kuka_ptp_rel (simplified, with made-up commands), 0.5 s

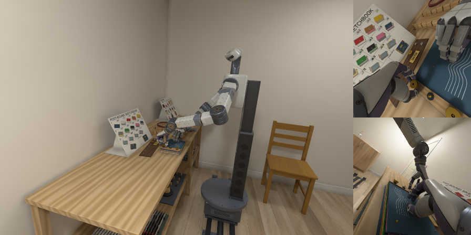R joints 40 -9 -89 49 1 17 40, 431 312 50, 13 66 -74, 14 73 67, 9, tips 16 38 122, 24 61 125, 7 61 125, -10 40 66, -21 39 59. L joints 6 62 -24 86 81 -39 -31, 488 437 57, -1 1 -100, -88 47 1, 26, tips 15 -27 125, 24 -67 126, 6 -68 125, -10 -40 66, -22 -39 60. Torso joints 799. Base. Camera 41 1583 590, 29 -92 -25, -95 -31 5

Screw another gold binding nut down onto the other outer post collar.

R: PTP_REL {A1 -0.05, A2 -0.17, A3 0.01, A4 -0.44, A5 -0.01, A6 0.27, A7 -0.02}
R: GRIP(39.1)
R: SET_thumb({thumb_x -0.1, thumb_y 1.2, thumb_z 0.9})
L: PTP_REL {A1 -8.11, A2 -20.45, A3 19.04, A4 11.43, A5 -55.89, A6 -21.82, A7 60.05}
L: GRIP(25.6)
SET_torso({t1 0.9})
